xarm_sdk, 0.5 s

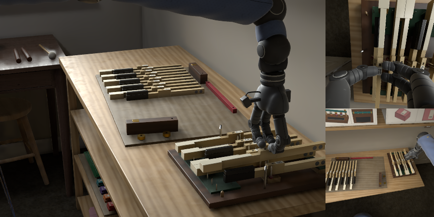R 841 -789 99, 2 -2 -100, 2 100 -2, 6, tips 0 -15 159, 15 13 160, -15 13 160. Base. Camera 173 -1884 714, 30 88 -37, 94 -33 -1
arm.set_servo_cartesian([841.2, -789.3, 99.1, -178.8, 1.1, 179.0])
arm.set_gripper_position(32)
arm.move_thumb(0.0, -14.9, 159.2)
arm.move_index(15.2, 13.4, 160.1)
arm.move_middle(-15.2, 13.4, 160.1)
base.move(0.0, 0.0, 0.0)

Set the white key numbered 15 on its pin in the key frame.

arm.set_servo_cartesian([844.7, -789.4, 99.0, -178.8, 1.2, 179.0])
arm.set_gripper_position(0)
arm.move_thumb(0.0, -7.4, 154.8)
arm.move_index(15.2, 7.4, 157.1)
arm.move_middle(-15.2, 7.4, 157.0)
